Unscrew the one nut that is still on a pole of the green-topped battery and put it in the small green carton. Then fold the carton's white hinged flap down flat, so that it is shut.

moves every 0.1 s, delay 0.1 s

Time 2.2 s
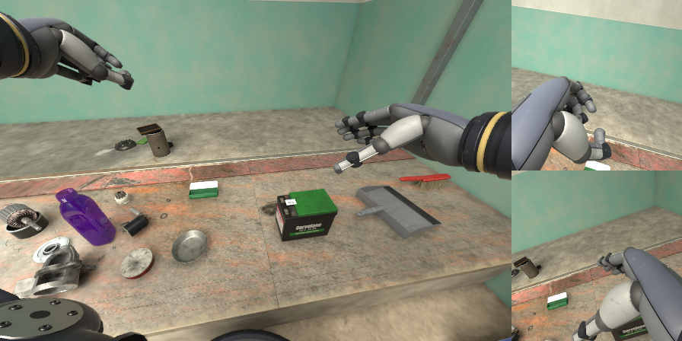C537 R534535313426557535534487593096t515488623i521606624m504606625r487607622l472604602e618568262 L442514337545558568560536429013t517473607i517433608m506457574r490460566l479461560e368535268

L517519504501517507500t500503500i500503500m500499500r499500500
L517519504502517507500t500498500r499500500
L518520504502518507500m500500501r500500501
L519521504502517506500t500498499i500502499r501500500
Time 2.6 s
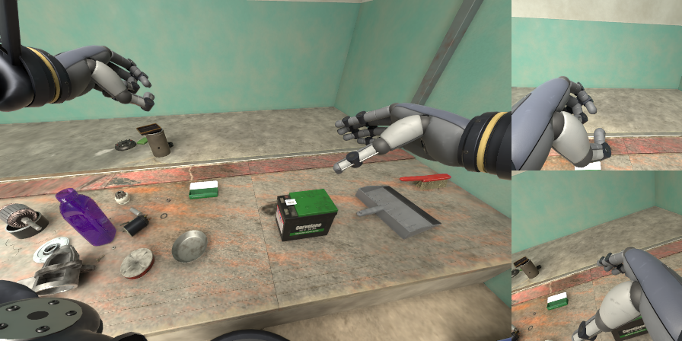C537 R534535313426557535534487593096t515488623i521606624m504606625r487607622l472604602e618568262 L451524339556563554532544416012t517472606i518436608m506456574r490460566l478461559e370556282

L520521504503517506500t500494498i501508497m500500498r500500498l501500498
L520522504503517507500t500499500i500501500m500499500r500500499l501500500
L521522504503517507500t500497500i500502500m500500499
L522523503504517507500t500501501i499496501m500500501r500500501e509523505
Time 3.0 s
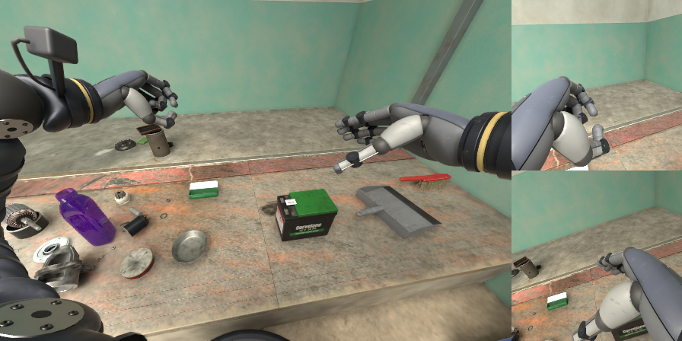C537 R534535313426557535534487593096t515488623i521606624m504606625r487607622l472604602e618568262 L460534340561567542504550413007t517469606i518439607m506456573r490460565l479461559e375571289

L522524503504516507500m500500501l500500501e507521503
L522524503504516507500
L523524503505516507500
L524526503505516508500
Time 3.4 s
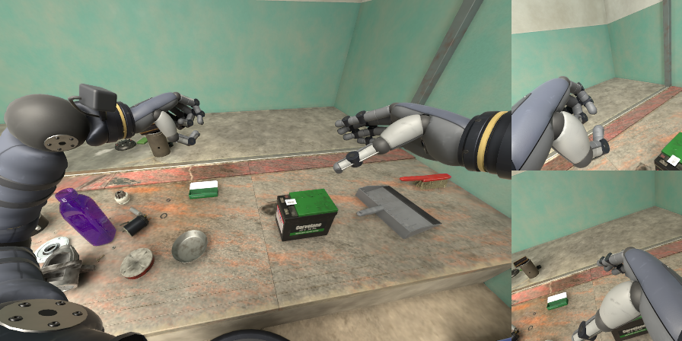C537 R534535313426557535534487593096t515488623i521606624m504606625r487607622l472604602e618568262 L471545341563572531477554419009t517470606i518436607m506456574r490460566l479461560e378579290

L524526503505516508500
L524525502505516507500
L525526502505516507500
L525526502505516508500
